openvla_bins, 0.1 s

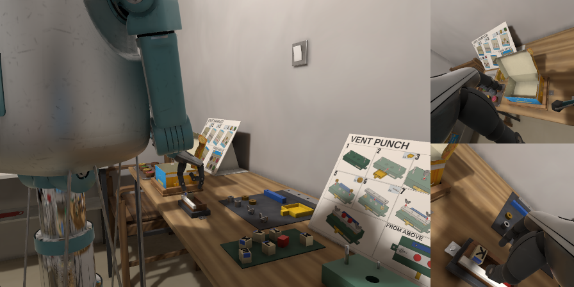R -81 149 1064, 2 99 14, 93 -7 36, 24, tips 15 19 124, 15 74 125, 7 44 74. L -276 -116 1076, 2 99 14, -36 14 -92, 96, tips 15 12 123, 21 -106 124, 4 -106 125. Base. Camera 370, -2 -99 -14

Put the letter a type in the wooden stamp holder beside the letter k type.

138 129 113 128 142 130 64 128 128 128 128 128 128 128 128 128 128 128 128 128 128 128 255 128 128 128 128 128 128 128 128 128 128 128 128
